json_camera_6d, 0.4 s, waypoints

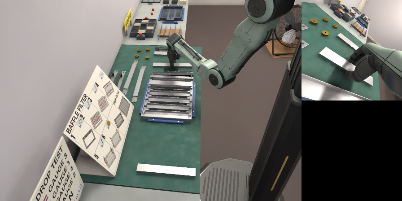R 134 -226 1653, 6 74 67, 13 -68 73, 31, tips 20 31 148, 31 81 150, 8 82 149, -13 48 73. Base. Camera 976, -6 -74 -67
{"arm": {"position": [0.134, -0.226, 1.653], "rotation": [-0.990, -0.044, 0.132, 0.126, -0.676, 0.726], "gripper": 0.031, "thumb": [0.020, 0.031, 0.148], "index": [0.031, 0.081, 0.150], "middle": [0.008, 0.082, 0.149], "ring": [-0.013, 0.048, 0.073]}, "base": [0.000, 0.000, 0.000]}

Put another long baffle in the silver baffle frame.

{"arm": {"position": [0.132, -0.235, 1.642], "rotation": [-0.990, -0.043, 0.133, 0.127, -0.676, 0.726], "gripper": 0.016, "thumb": [0.022, 0.050, 0.143], "index": [0.030, 0.071, 0.148], "middle": [0.007, 0.074, 0.146], "ring": [-0.013, 0.050, 0.069]}, "base": [0.000, 0.000, 0.000]}
